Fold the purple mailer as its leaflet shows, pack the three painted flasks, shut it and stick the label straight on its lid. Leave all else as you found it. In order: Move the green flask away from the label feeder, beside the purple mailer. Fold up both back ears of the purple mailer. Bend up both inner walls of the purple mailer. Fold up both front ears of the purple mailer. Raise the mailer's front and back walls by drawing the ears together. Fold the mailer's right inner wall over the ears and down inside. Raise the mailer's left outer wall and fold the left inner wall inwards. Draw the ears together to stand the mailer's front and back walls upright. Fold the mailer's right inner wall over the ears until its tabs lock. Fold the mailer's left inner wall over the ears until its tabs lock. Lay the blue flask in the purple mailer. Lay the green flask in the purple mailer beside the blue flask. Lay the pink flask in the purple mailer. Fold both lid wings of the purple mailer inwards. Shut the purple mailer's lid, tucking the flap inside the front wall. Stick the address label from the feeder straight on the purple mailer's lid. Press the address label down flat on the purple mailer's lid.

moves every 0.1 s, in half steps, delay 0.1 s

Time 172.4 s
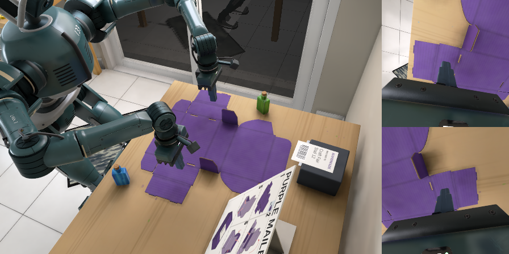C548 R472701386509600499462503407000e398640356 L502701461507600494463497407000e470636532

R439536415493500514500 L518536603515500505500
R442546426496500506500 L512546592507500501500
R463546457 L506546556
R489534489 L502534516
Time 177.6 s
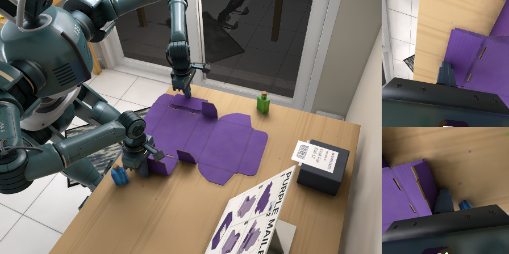C548 R444713391498600493463493407000e387642349 L477713476504600507463508407000e469637542

L496514484
hold
hold
hold
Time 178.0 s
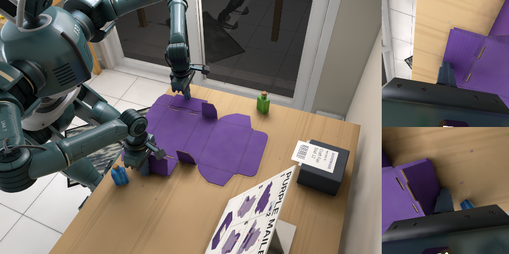C548 R444713392497600492463491408000e388642350 L476713474504600508463509407000e469637541

L496514491
R508504514
R504502509 L498512494
R505498502 L501510497
R517498495 L514510492
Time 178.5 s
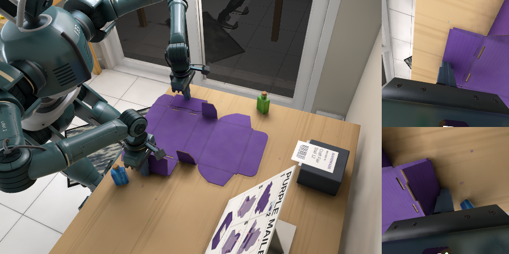C548 R444713392497600492463492407000e388642350 L476713474504600508463508407000e469637541

R533498486 L530510483
R546500481 L546510475
R556500477 L555510471
R557500477 L558510472
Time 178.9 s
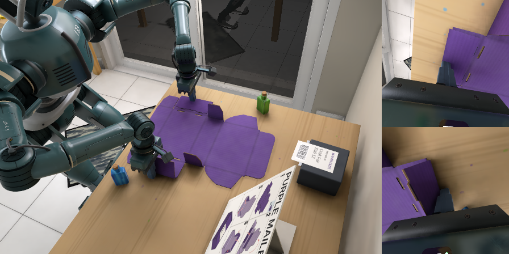C548 R451713388498600493463493407000e390643351 L483713471503600507463508407000e470638538

R554500478 L554510474
R543500483500500500500 L543510478e504506472
R531498487 L531508485e502502480
R517494489 L520498496e500498496
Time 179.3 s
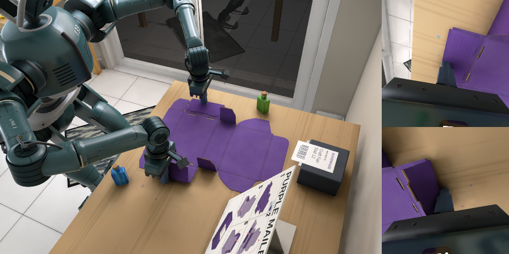C548 R461713384497600494463493407000e395644354 L492713467503600507463508407000e471639532

R503488486 L514488507e499492507
R491480471 L517478526
R482474456 L521476547
R474472446 L526476565500502500500
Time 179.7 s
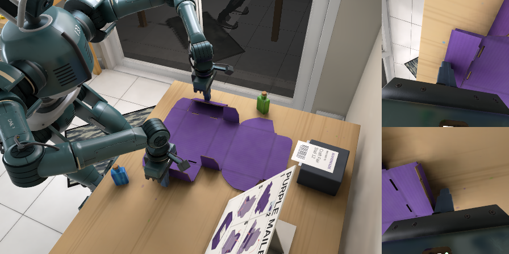C548 R460710379498600494463493407000e394643353 L496709470503600506463507407000e471637534

R465474452 L519480574
R441482477e441484472 L485486573
R421492506 L447494565
R423500527 L429500544
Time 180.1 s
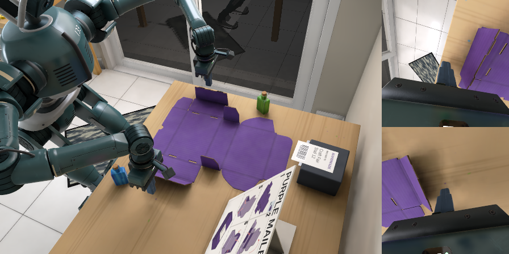C548 R450705371498600494463493407000e384640348 L495706486503600506462507408000e467636548

R440506539 L432504519e486496534
R471512546 L449510491e499494503
R498512544 L469512472e510496477
R507508527 L486508476
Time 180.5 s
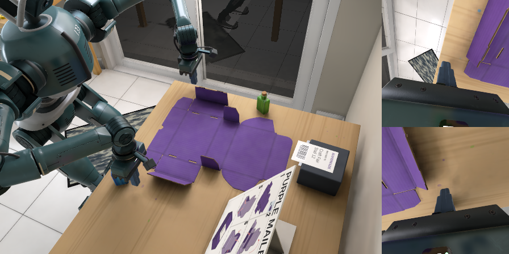C548 R440706380498600493463493407000e376640345 L482707488503600506462507408000e464635556

R504502509 L495502489
hold
hold
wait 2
R509512529 L495514487
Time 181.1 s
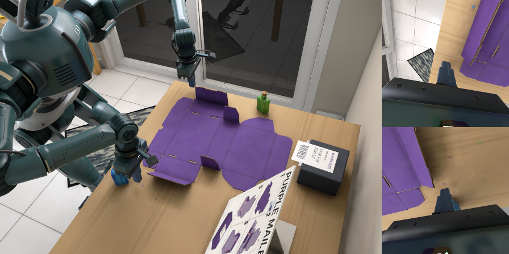C548 R440707382498600493463493407000e379640346 L481708485503600507462507408000e465635553

R518524555500502500500 L490526476
R518528549 L490530476
R512524530 L491524478
R508520519 L492518480
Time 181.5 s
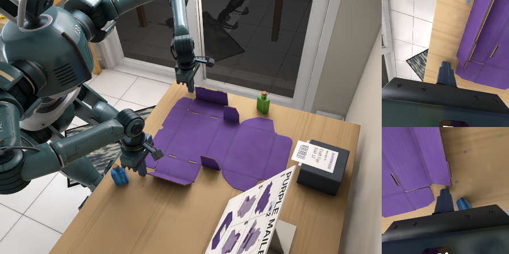C548 R443711390497600493462493408000e386641349 L480712482503600507462507408000e467637549

R507514517 L493512483
R508506519 L492506481
R510504524 L491504478498500501500
R508504519 L493504483
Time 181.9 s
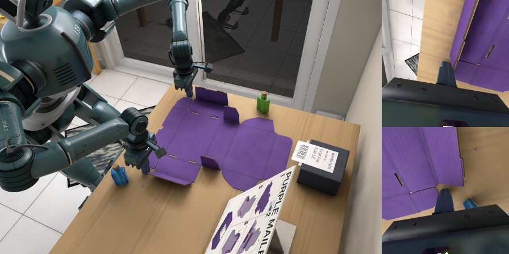C548 R445713394497600493462492408000e390642351 L478714478503600507462508408000e468638544

hold
hold
R503500507 L497500493
R502494506 L499494492
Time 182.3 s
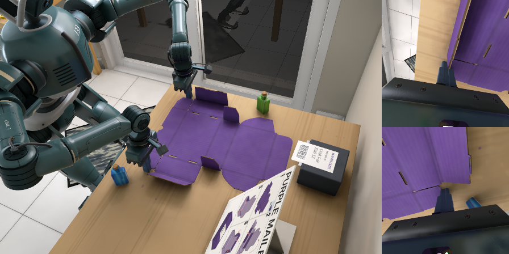C548 R445713395497600492462491408000e391643352 L478714477503600508463508408000e469638543

R503484507 L499484492
R504474509506500498500 L496472491
R505468513511500495500 L493468488491500504500
R505472513515500494500 L495474487485500506500
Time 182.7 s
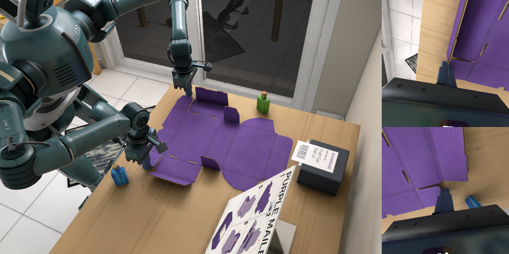C548 R445709396497600494462493408000e391641351 L478710476503600507463507408000e469637543

R500492500511500495500 L500492500487502505500
R494514485 L506514515
R493528483 L507528517
R495532493 L503532507
